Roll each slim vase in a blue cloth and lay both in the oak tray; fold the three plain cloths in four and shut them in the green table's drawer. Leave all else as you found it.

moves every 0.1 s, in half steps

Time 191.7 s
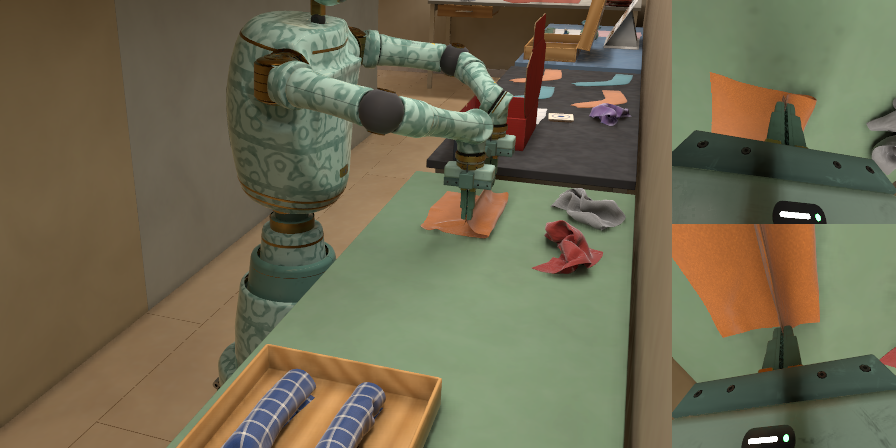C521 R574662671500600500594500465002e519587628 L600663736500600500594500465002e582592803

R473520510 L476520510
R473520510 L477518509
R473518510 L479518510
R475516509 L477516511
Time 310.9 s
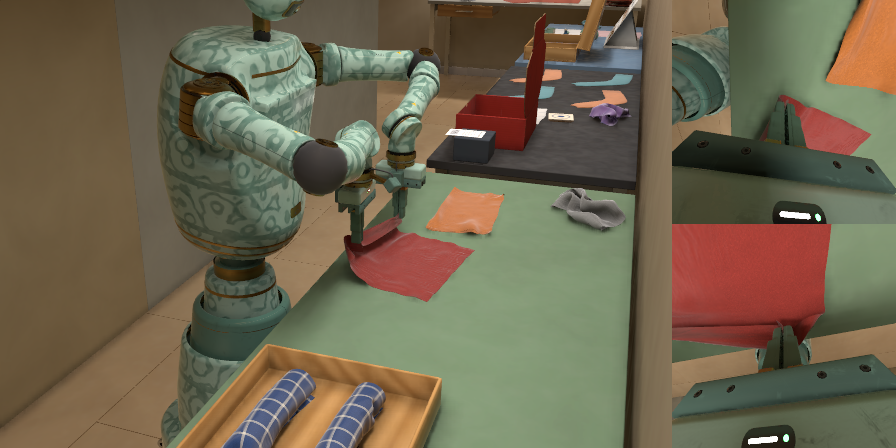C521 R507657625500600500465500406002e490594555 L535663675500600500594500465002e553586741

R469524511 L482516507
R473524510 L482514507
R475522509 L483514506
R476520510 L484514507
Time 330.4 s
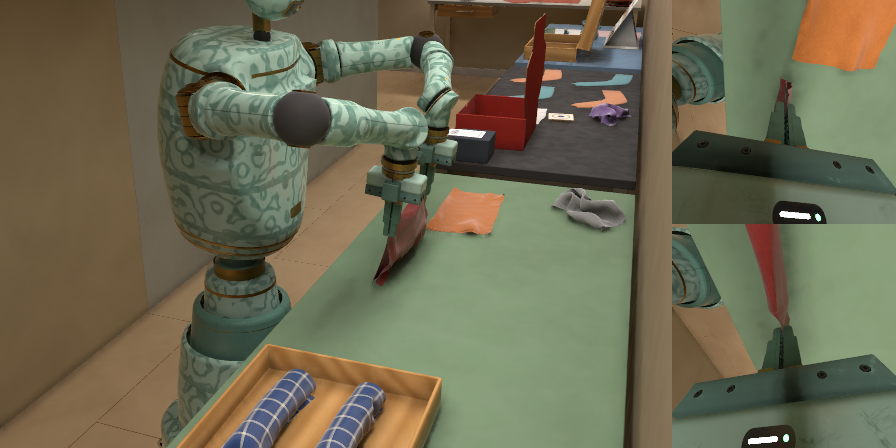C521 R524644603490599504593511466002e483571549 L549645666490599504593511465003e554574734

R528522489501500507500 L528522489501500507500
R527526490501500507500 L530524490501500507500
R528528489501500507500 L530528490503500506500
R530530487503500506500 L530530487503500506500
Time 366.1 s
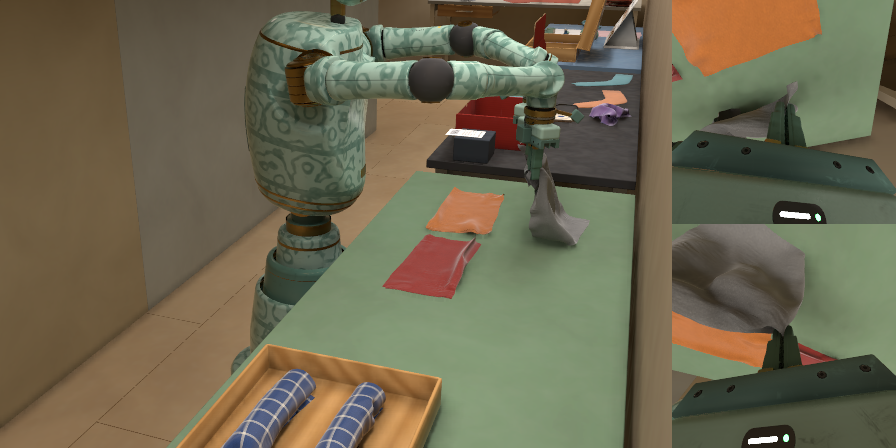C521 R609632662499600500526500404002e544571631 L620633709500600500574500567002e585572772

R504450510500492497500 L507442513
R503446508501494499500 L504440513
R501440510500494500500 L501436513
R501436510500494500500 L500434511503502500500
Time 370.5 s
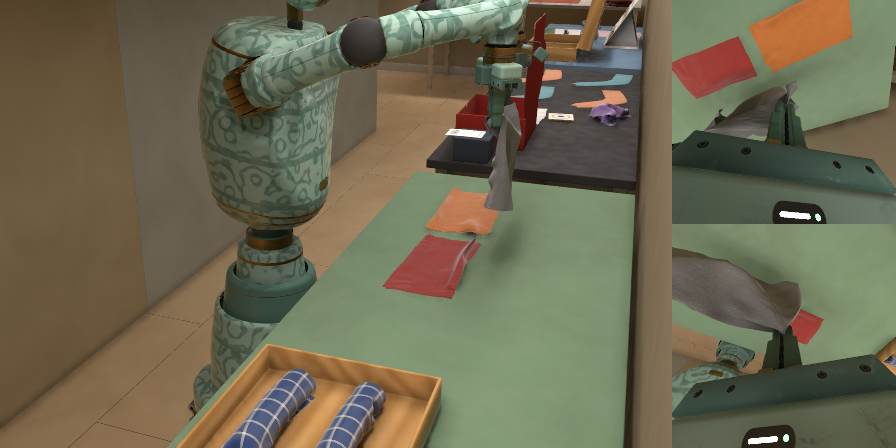C521 R578595633499600500528500404002e509551611 L594596679500600499580501560002e557553740

B500475499
B500468498
B500463499
B500458499
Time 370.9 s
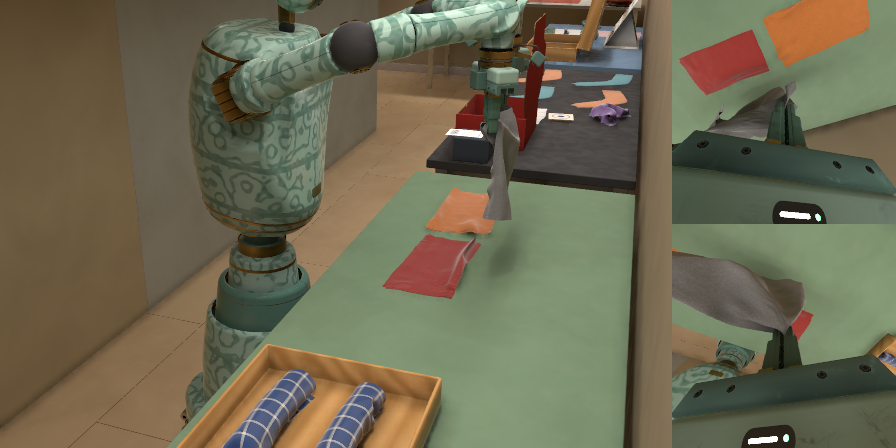C521 R573595620500600500528500404002e505551598 L589596666500600500580500559002e553553727

B499453498
B499448498
B500444498
B500442498
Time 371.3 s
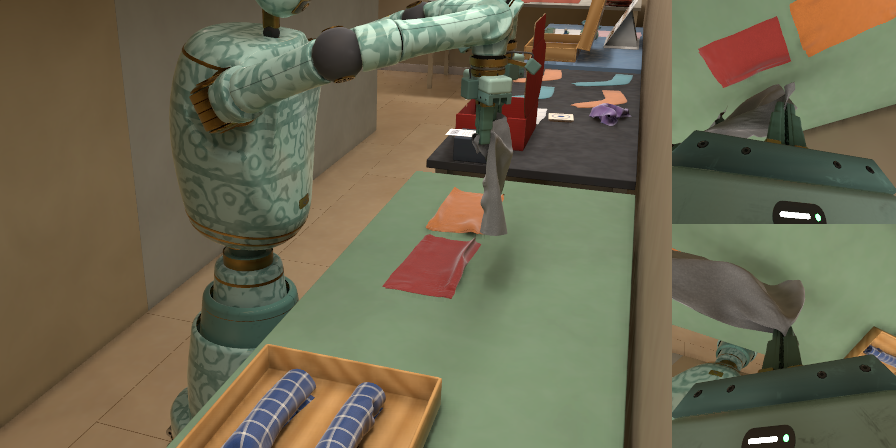C521 R565595599500600500527500404002e497551578 L581596644500600500581500559002e546553706

B499439498
B499438497
B500438497
B500437497
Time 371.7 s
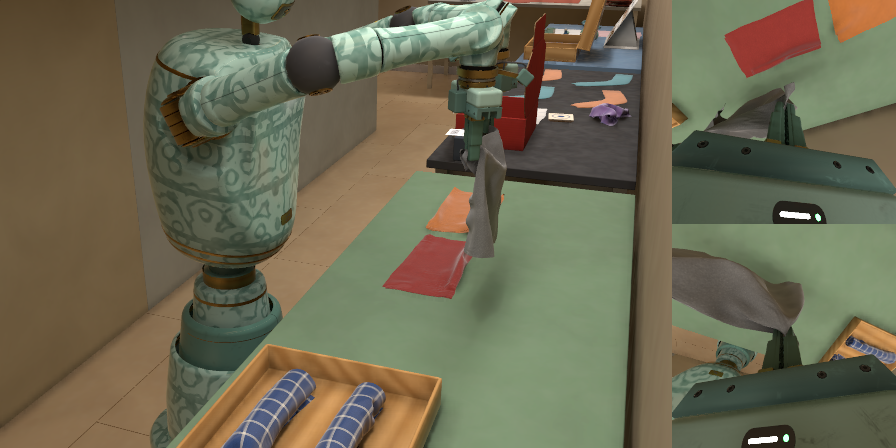C521 R556595573500600500527500404002e487551552 L572596618500600500581500558002e537553680

B500440498
B500442498
B499444498
B499447498
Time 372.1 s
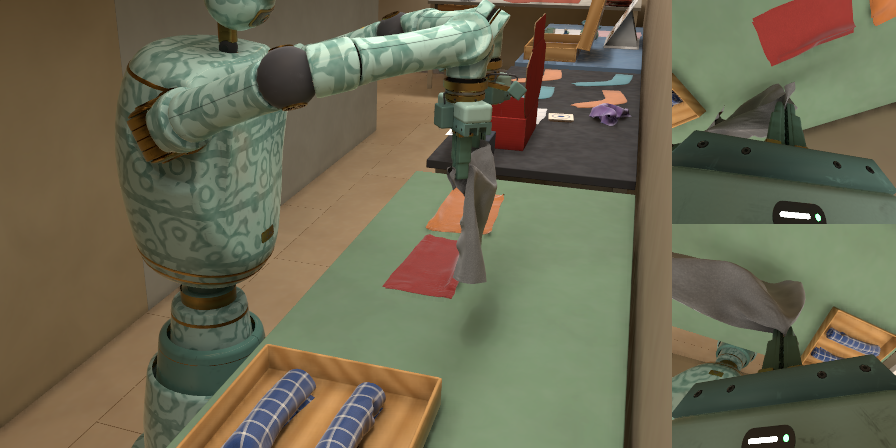C521 R547595548500600500526500403002e478551528 L563596594500600500582500558002e528553655

B500452498
B500456498
B500461499
B500467499
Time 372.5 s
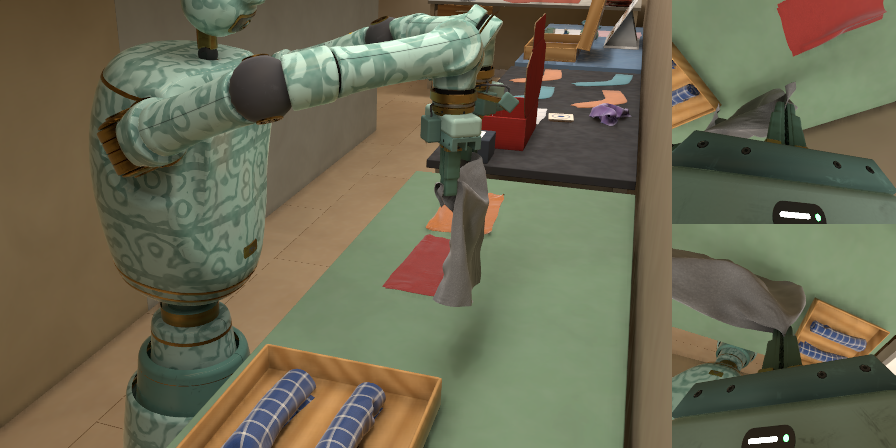C521 R539595529500600500526500403002e470551509 L556596575500600500582500557002e522553637

B500474499
B500480499
B500487499
hold
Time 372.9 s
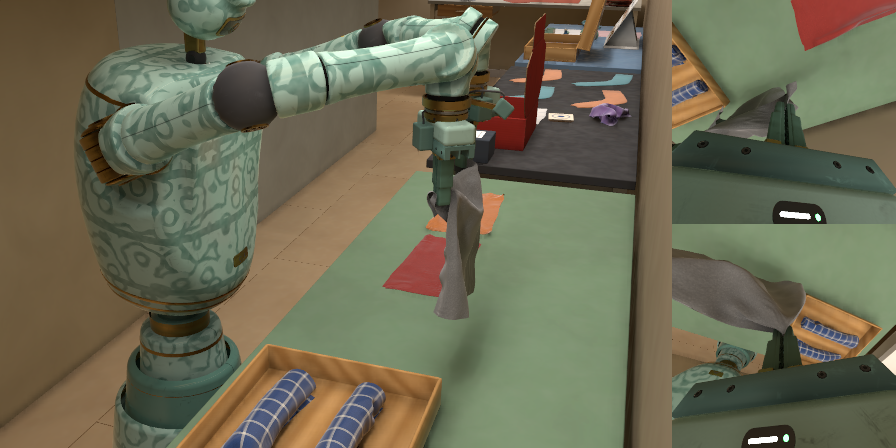C521 R536595520500600500525500403002e467551501 L553596565500600500582500557002e519553628

hold
hold
hold
hold
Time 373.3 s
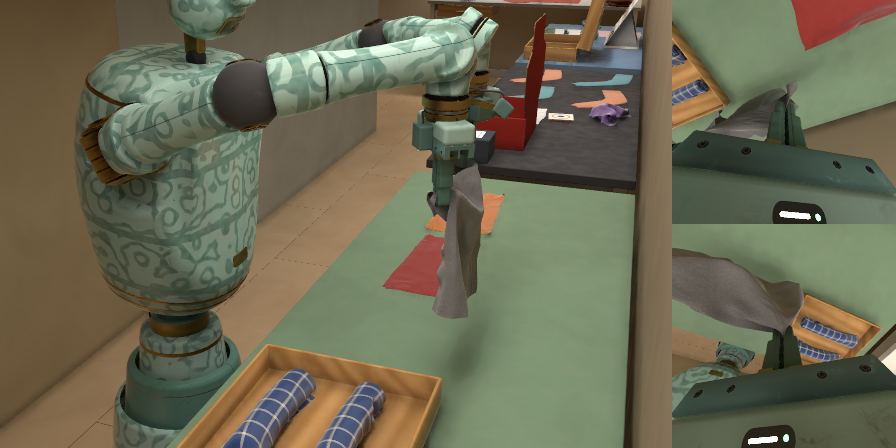C521 R536595520500600500525500403002e467551501 L553596566500600500582500557002e519553628

hold
hold
hold
hold
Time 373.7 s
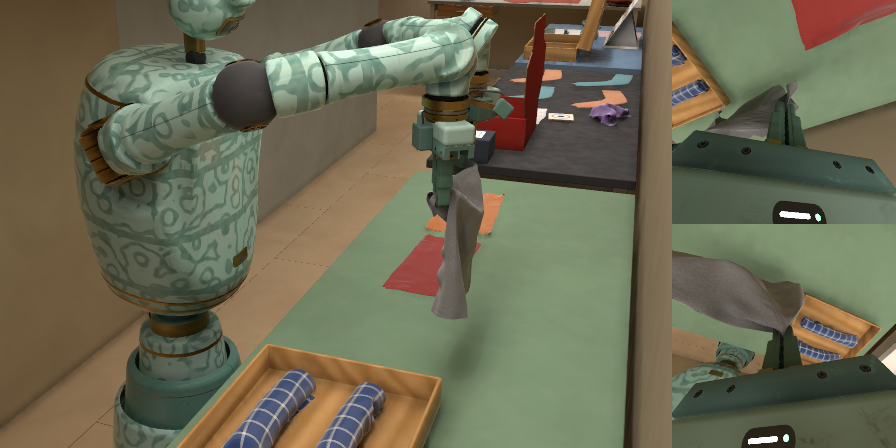C521 R536595520500600500525500403002e467551501 L553596566500600500582500557002e519553628

hold
hold
hold
hold
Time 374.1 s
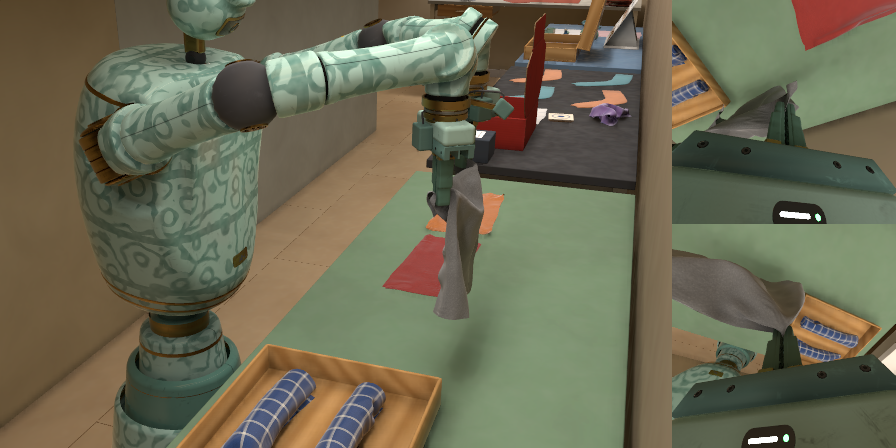C521 R536595520500600500525500403002e467551501 L553596566500600500582500557002e519553628

hold
hold
hold
hold
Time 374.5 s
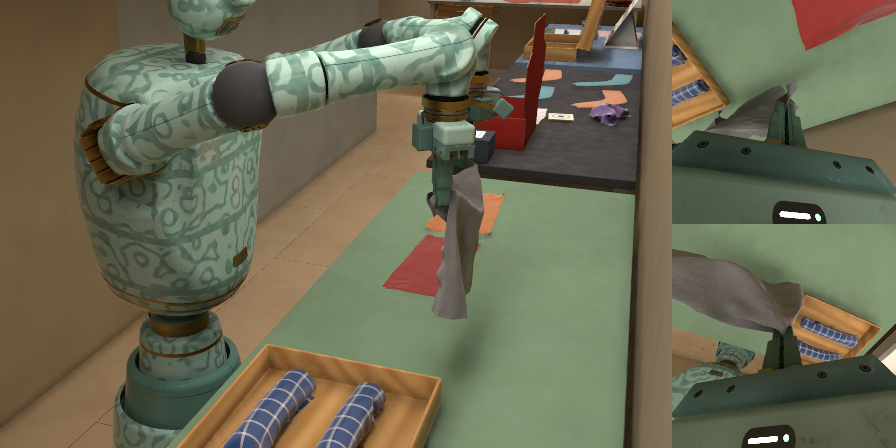C521 R536595520500600500525500403002e467551501 L553596566500600500582500557002e519553628

hold
hold
hold
hold
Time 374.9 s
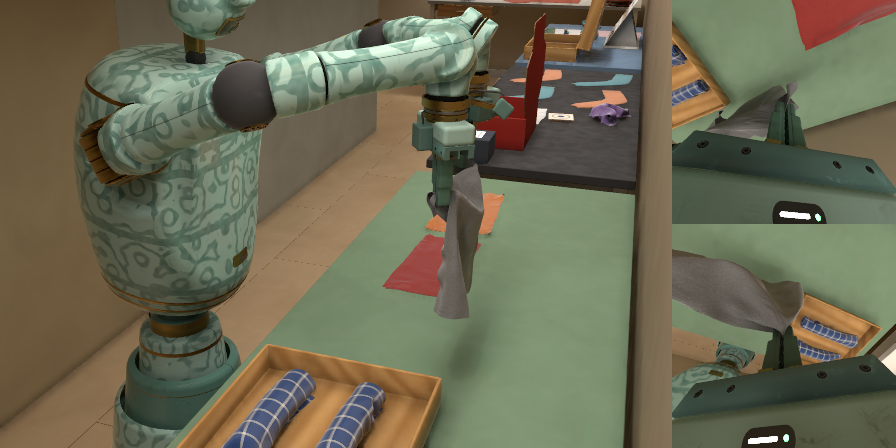C521 R536595520500600500525500403002e467551501 L553596566500600500582500557002e519553628

hold
hold
hold
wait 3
R503502500500496500500 L504502504500504500500
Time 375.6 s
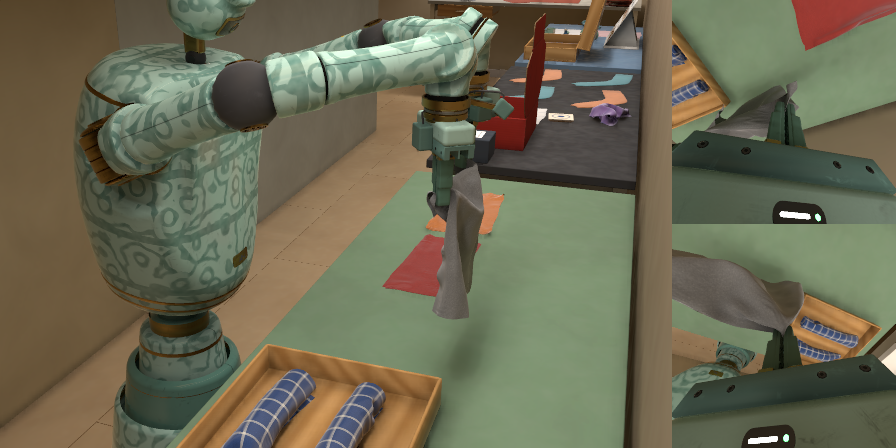C521 R536595520500600500526500403002e467551501 L553596566500600500582500557002e519553628

R507506499500492500500 L511508508500508500500
R513512499500488500500 L517512511500512500500
R514514497500486500500 L520512511500514500500
R514514497499486499500 L520512511500514500500
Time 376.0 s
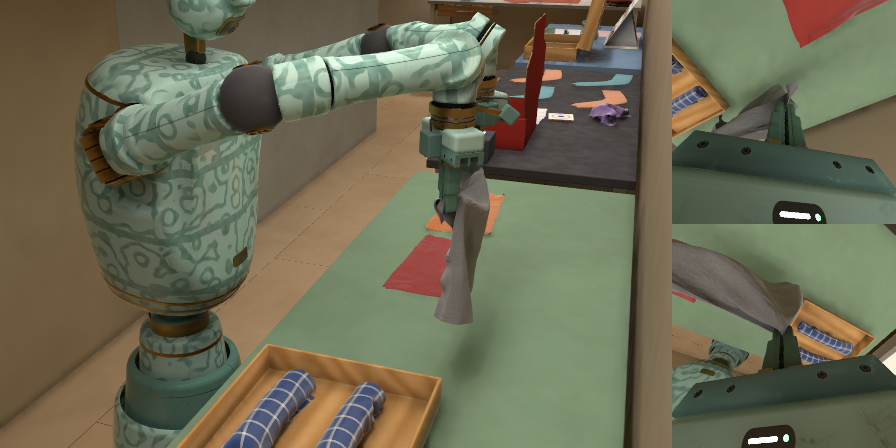C521 R539598520500600500534500406002e469552502 L557598568500600500587501549002e520556629

R514512497499486499500 L520512511501514499500
R511508497500488500500 L517510511501512499500
R508508497500490500500 L513506510500510500500
L509502508
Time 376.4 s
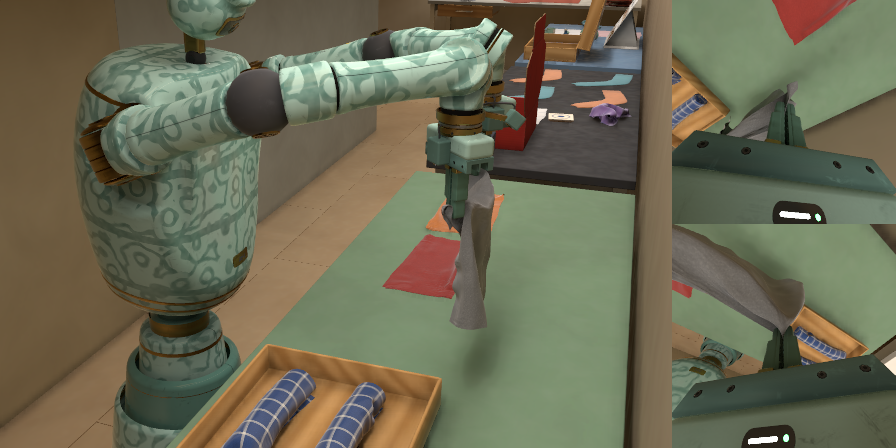C521 R541600520500600501542501409002e471554504 L560601569499600499591501541002e521558629

L504500504
hold
hold
hold
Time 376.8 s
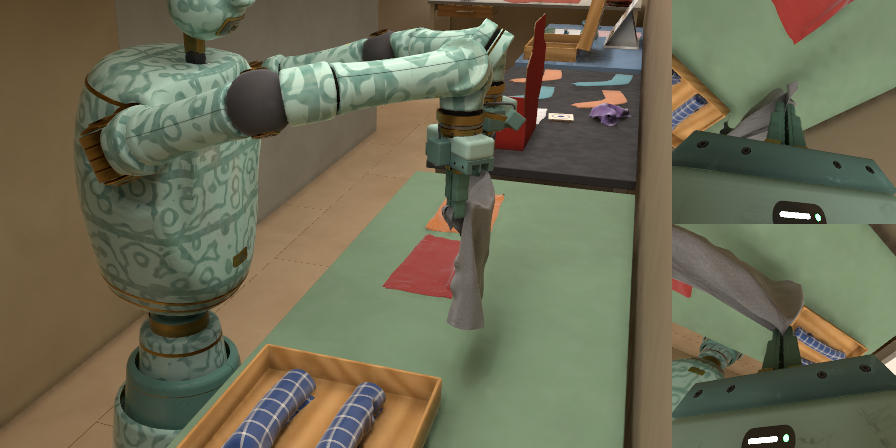C521 R542600520500600501542501409002e471554504 L560601569499600499591501541002e521559629

hold
hold
hold
hold
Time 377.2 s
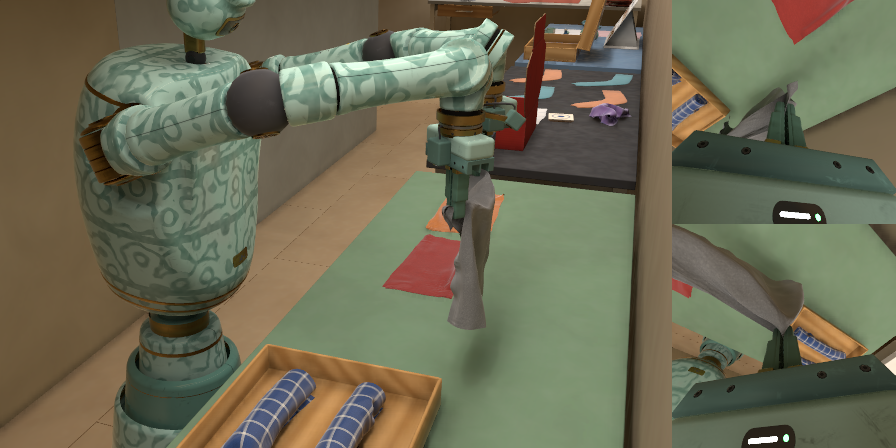C521 R542600520500600501542501409002e471554504 L560601569499600499591501541002e521559629

hold
hold
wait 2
R496508496 L499508501
R496518496 L494518497
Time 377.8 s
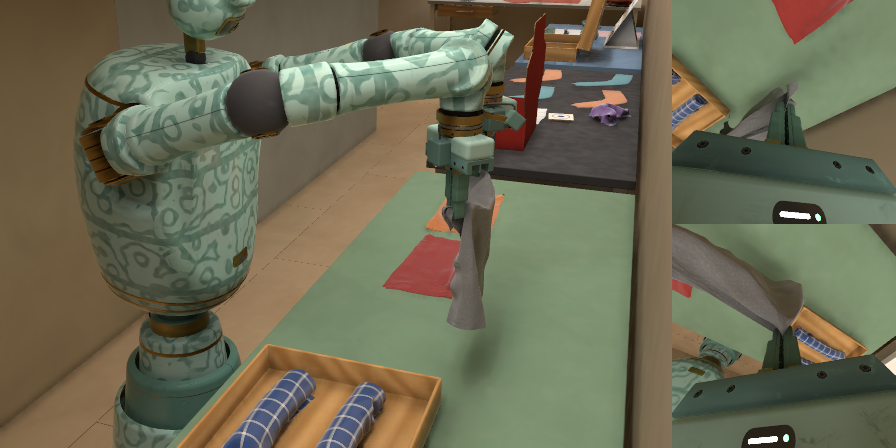C521 R541601519500600501542501409002e471554504 L560601569499600499591501541002e521559629

R493526496 L493526496
R492528497 L491528494
R492530500 L490530496
R490528501 L489528500
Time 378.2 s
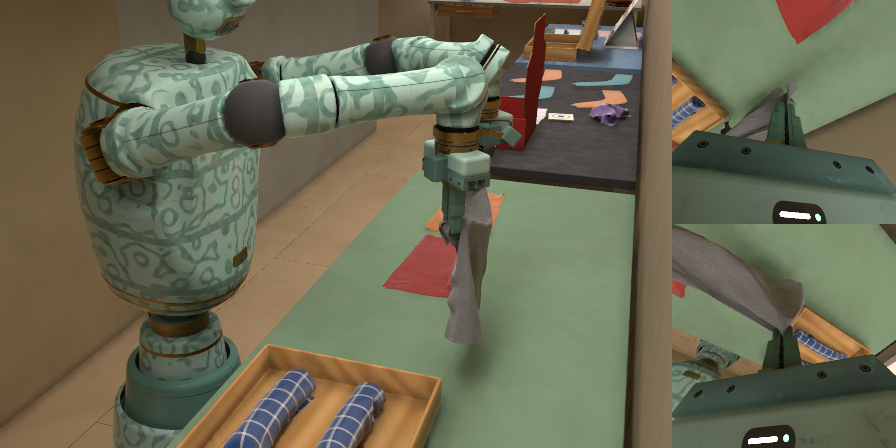C521 R540607519500600500542500409002e470557501 L558608568500600500591500542002e522562629

R483526506 L483526506
R476526510 L476526510
R469526511 L470526513
R466526511 L468526513
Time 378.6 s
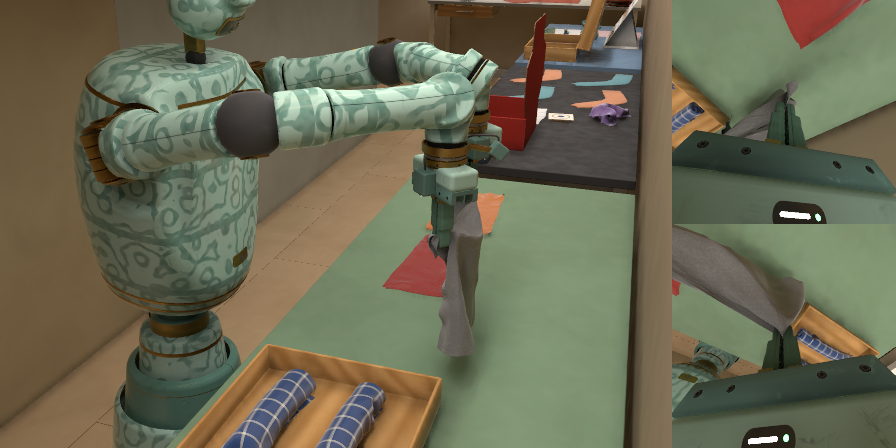C521 R536613521500600500542500409002e468560496 L554614569500600500591500542002e525564635

R466526514 L468526513
R466528514 L468528513
R466530514 L466530514
R465532513 L463532514
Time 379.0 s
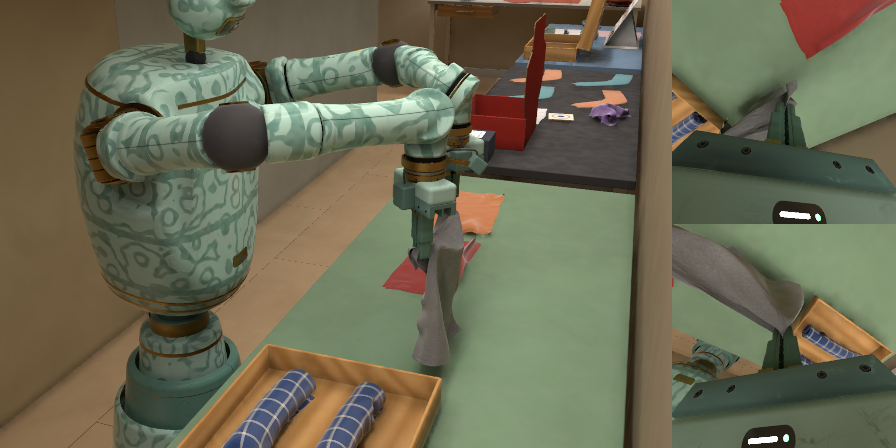C521 R529619523500600500542500409002e464563491 L547620572500600500591500542002e527565641

R465532513 L465532516
R463534514 L465534516
R463534514 L463534514
R462534513 L463534514
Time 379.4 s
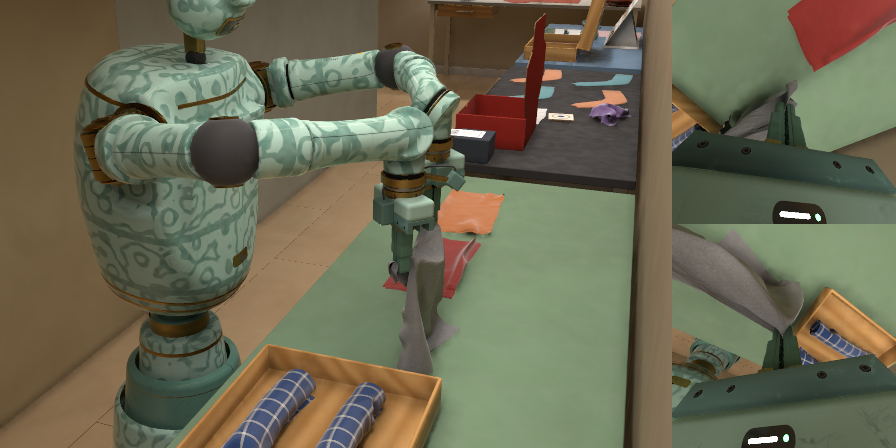C521 R522627526500600499541499409002e461566487 L539627575500600500591500542002e528568645

R462534513 L463534514
R462534516 L463534514
R462534516 L465534516
R463534514 L465534516
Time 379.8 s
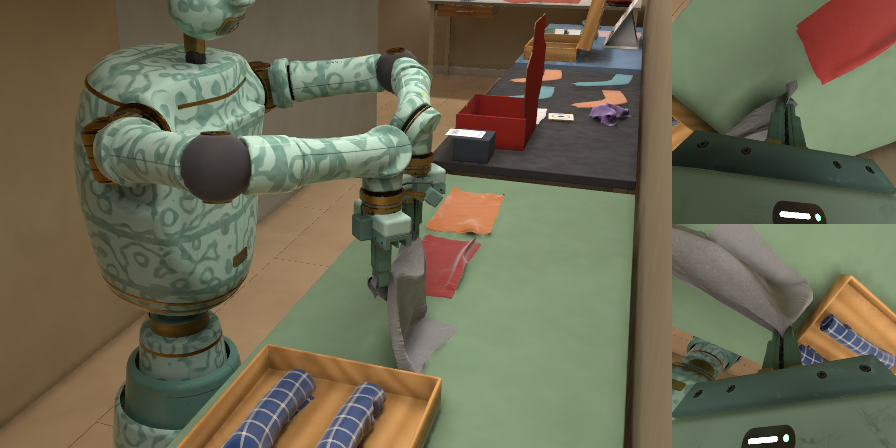C521 R514634529500600499541499409002e458570484 L532635577500600500591500542002e529571648

R463536514503498500500 L463536514
R463536514 L463536514
R463534514500500500500 L463536514
R463534514 L463536514
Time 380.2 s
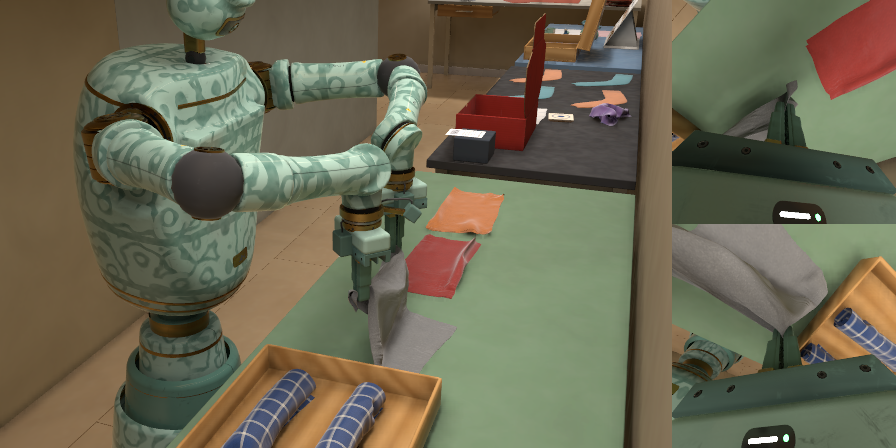C521 R506642532500600500542500409002e455575481 L524643580500600500591500542002e530575650

R463536514 L463534514
R463536514 L463534514
R465534513 L466534514
R465532513 L466534514
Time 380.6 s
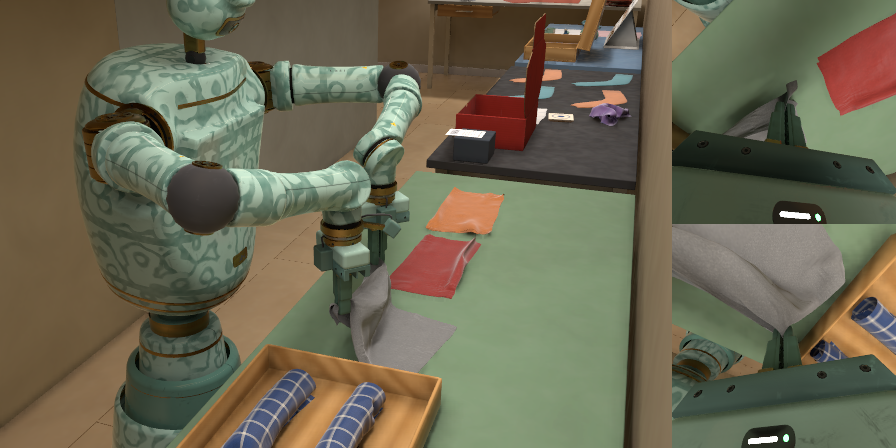C521 R498650534500600500542499409002e454579480 L517651583500600500591500542002e530578651

R466530511 L468530513
R468530513 L469528511
R469528511 L469528511
R470528510 L470528513
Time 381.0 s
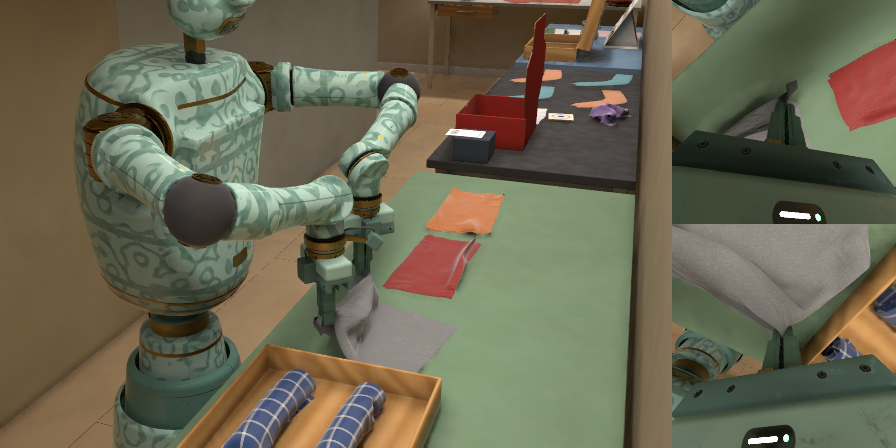C521 R492657537500600499542499409002e452584479 L510658585500600500591500542002e530582651

R472526511501500501500 L472526511
R472526511 L472526511
R473524510 L473524510
R473522510 L476522510
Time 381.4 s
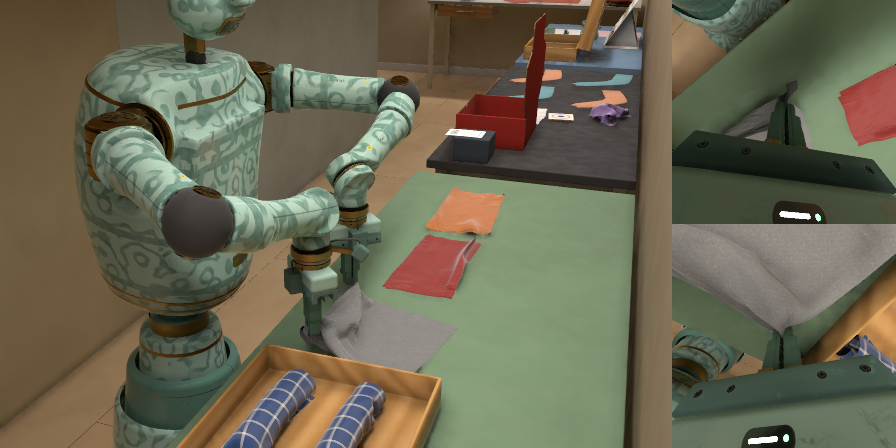C521 R487662539500600500542500409002e452587479 L505663587500600501591500542002e530586650

R476518510 L477520509
R477518509 L477518509
R479516507 L479516510
R480514506 L482514507
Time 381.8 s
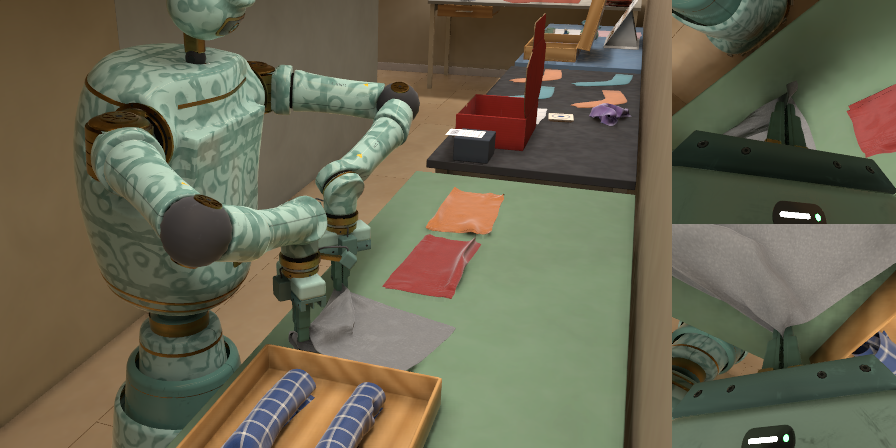C521 R481667541500600500542500409002e451590479 L499668589500600501591499542002e530589649

R483510506 L484512507499500501500
R487508504 L489508506
L493504504
R496502501
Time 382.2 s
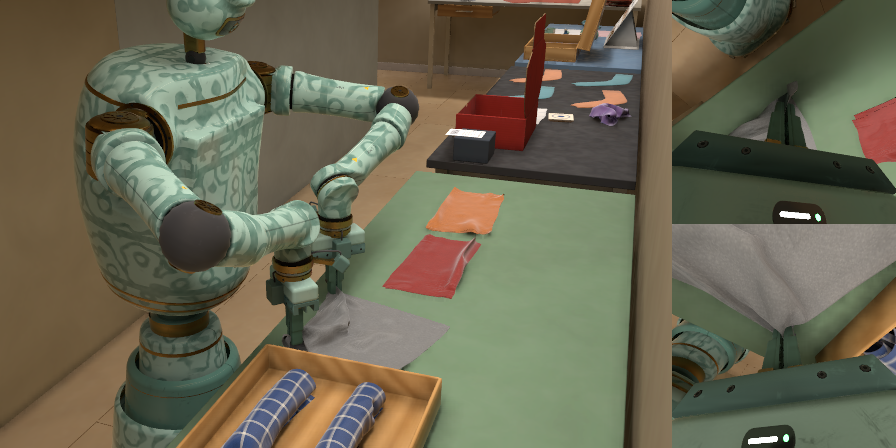C521 R479669542500600500542500409002e451592479 L497670590500600500591500542002e529591650

hold
hold
hold
R496506501 L499506501
R492512503 L497512503
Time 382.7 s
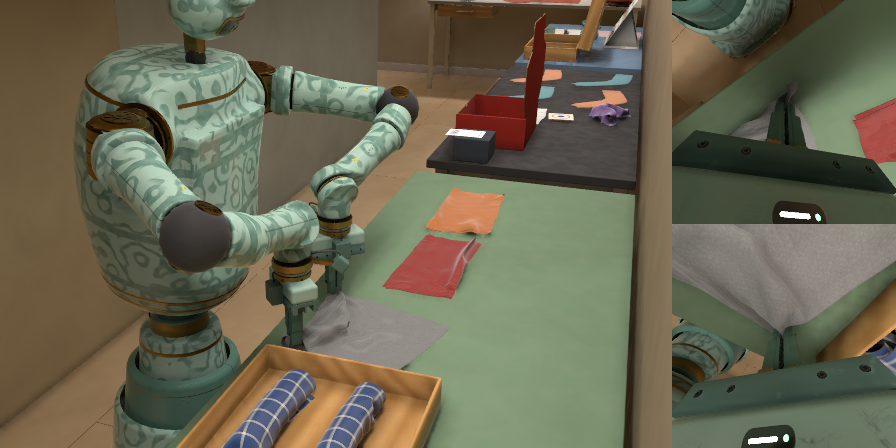C521 R478669542500600500542500409002e451592479 L497670590500600500591500542002e529591649

R490514504 L496514504
R492512503500500500510 L497512503500500500510
R493510501500500500506 L499508501500500500506
L499502501
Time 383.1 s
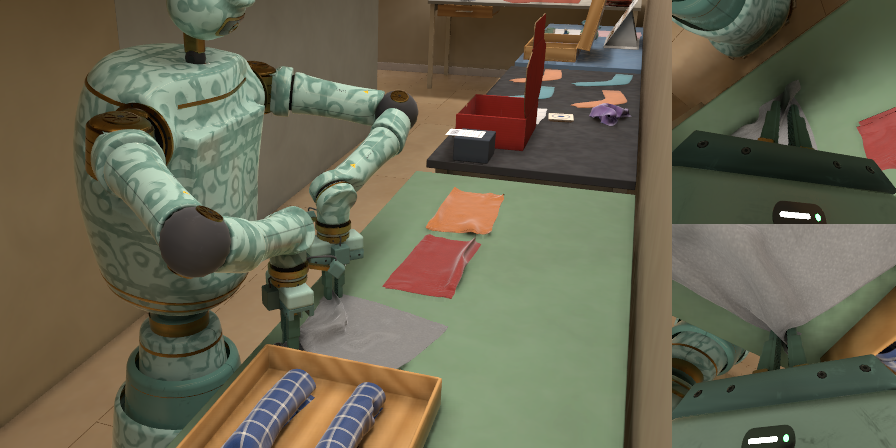C521 R477672542500600500542500409008e450594479 L496673591500600500591500542009e529593650

R496502501500500500497
hold
R499502501501500501505
R499502501501500501510 L499500501500500500506
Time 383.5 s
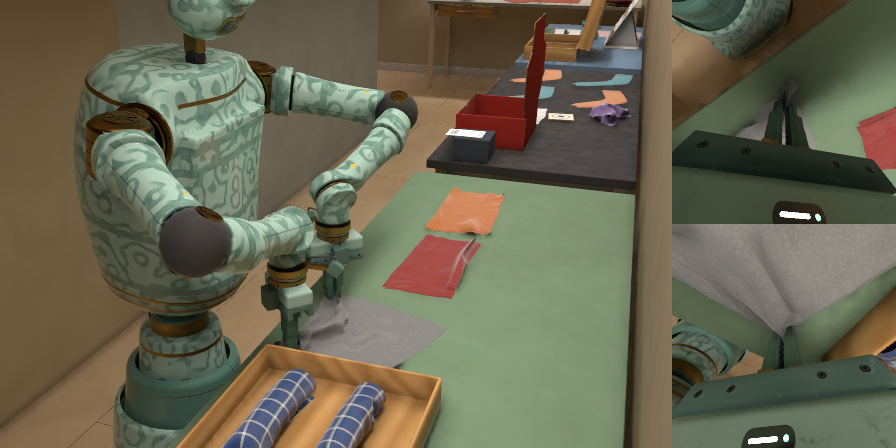C521 R477672542500600500541500409006e450594479 L496673591500600500591500542006e529593650

hold
hold
hold
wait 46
R497500500500500500506 L499500501500500500506
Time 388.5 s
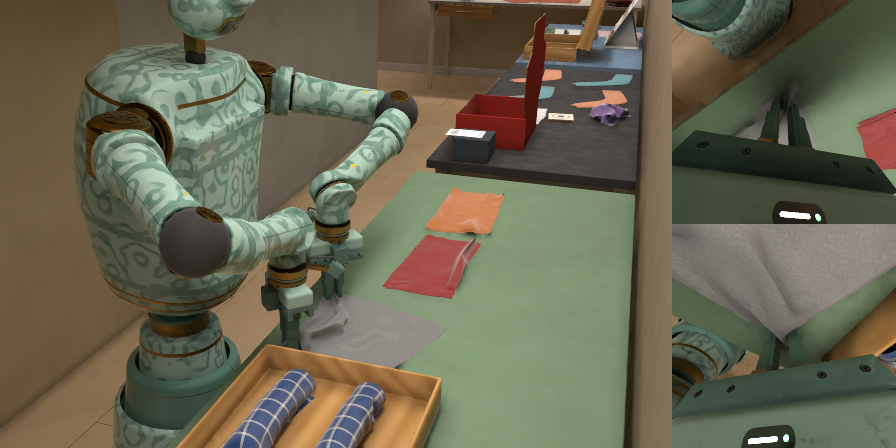C521 R476672542500600500542500409013e450594479 L496673591500600500591500542012e529593650

hold
hold
hold
hold
L499500501
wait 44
R500500500500500500506 L500500500500500500506
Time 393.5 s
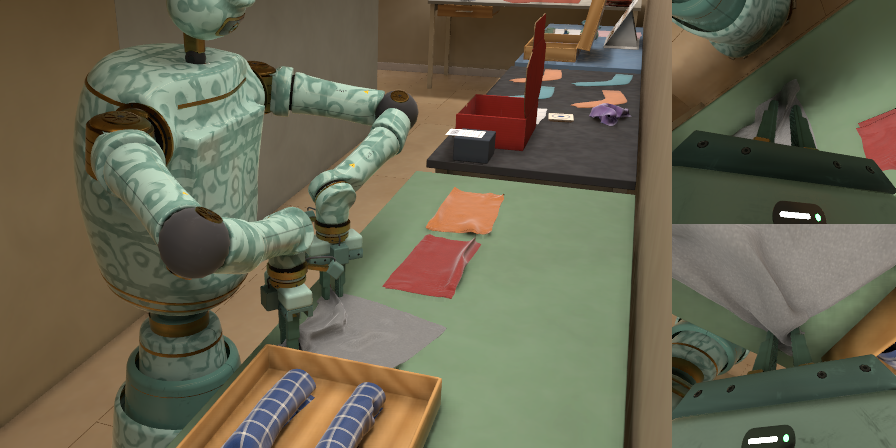C521 R476672542500600500542500409019e450594479 L496673591500600500591500542018e529593650

hold
L499500501
R499500501
hold
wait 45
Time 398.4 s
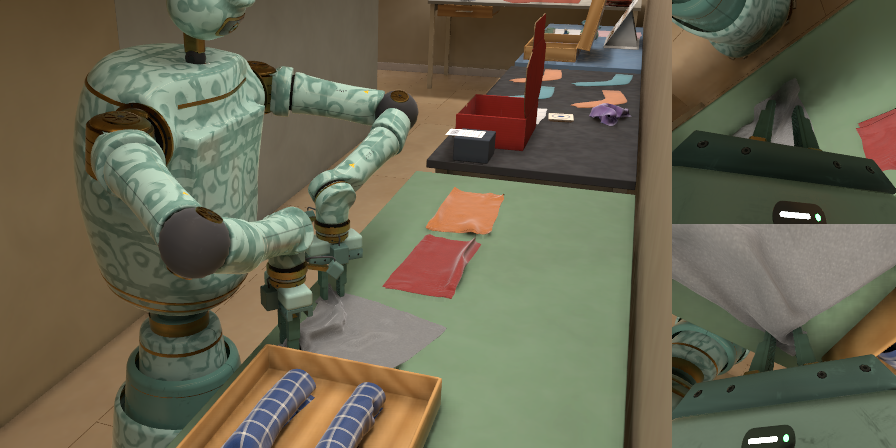C521 R476672543500600500542500409025e450594479 L496673591500600500591500542024e529593650

R499500499500500500506 L499500501500500500506
hold
hold
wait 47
R499502501500500500506 L500500500500500500507
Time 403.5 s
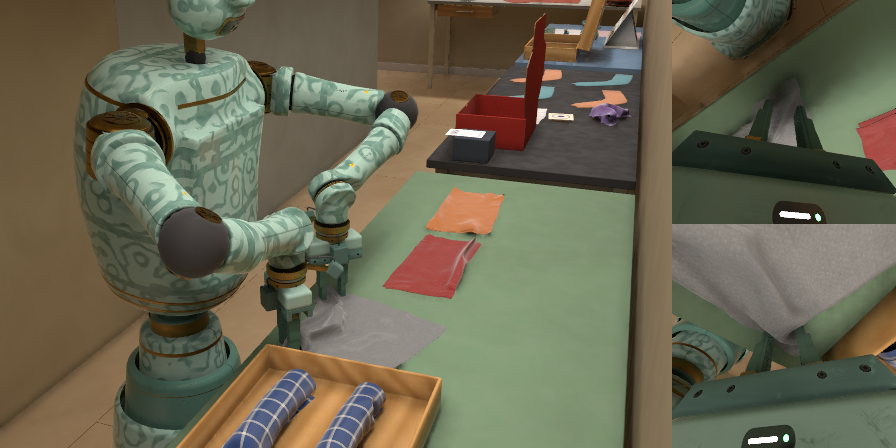C521 R476672542500600500542500409032e450594479 L496673592500600500591500542030e529593650

hold
L499500501
hold
hold
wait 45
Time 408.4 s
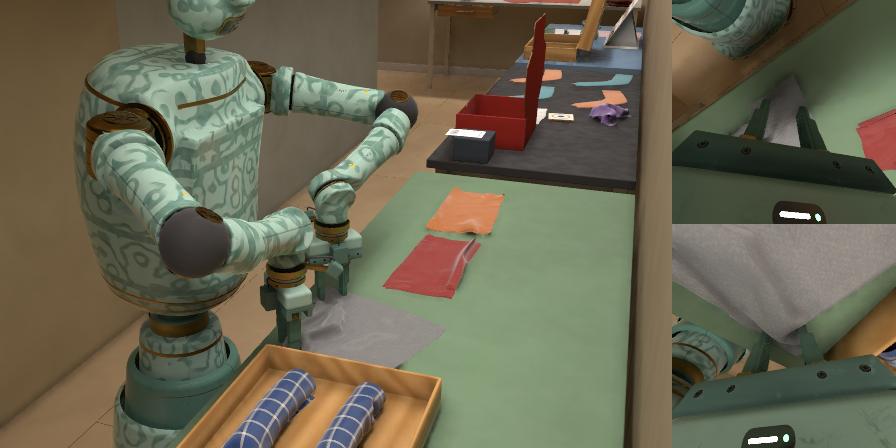C521 R476672542500600500542500409037e450594479 L496673592500600500591500542037e529593650

R500500500500500500506 L500500500500500500506
hold
hold
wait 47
R497500500500500500505 L499500501500500500505
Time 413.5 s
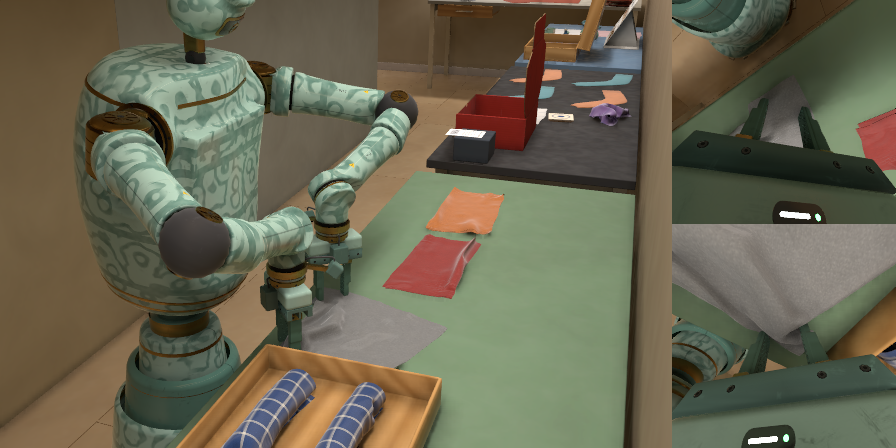C521 R476672542500600500541500409043e450594479 L496673592500600500591500542043e529593650

R499498499 L500498503
R500492500500500500504 L501492501500500500505
R501474501 L500474500
R501456501500498500503 L500456500
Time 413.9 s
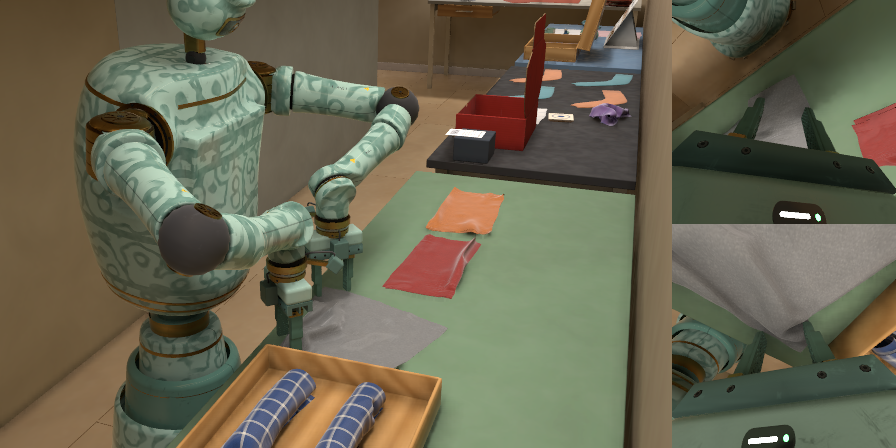C521 R476668542500600500542500409055e450593479 L496669592500600500591500542053e529591650

R503450497 L503450500
R503452497 L506452497501502499500
R507456496500496500500 L511456494501510499500
R511458494500492500500 L517456491500516500503
